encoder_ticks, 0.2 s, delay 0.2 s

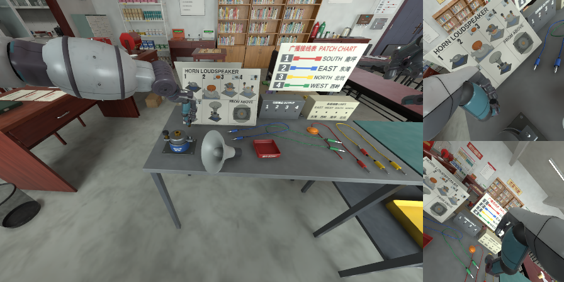R joints 83 75 -15 130 59 -80 33, 661 -395 1144, 40 -13 -91, 91 12 39, 40, tips 22 17 145, 22 99 147, 9 54 93. L joints 146 49 -119 105 70 -50 55, 816 202 895, -1 2 -100, -98 19 2, 14, tips 23 -41 153, 31 -75 154, 5 -75 154. Torso joints 316. Base. Camera 252 12 1273, 74 11 -66, 14 -99 0
2993,2902,1872,3522,2722,1135,2425,40,22,17,145,22,99,147,9,54,93,3711,2604,691,3244,2848,1477,2669,14,23,-41,153,31,-75,154,5,-75,154,316,0,0,2048

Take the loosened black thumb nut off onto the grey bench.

2998,2900,1871,3521,2722,1130,2423,40,21,17,145,21,99,146,9,54,93,3656,2628,713,3169,3115,1613,2138,0,26,-71,141,29,-55,146,6,-65,150,314,0,0,2048
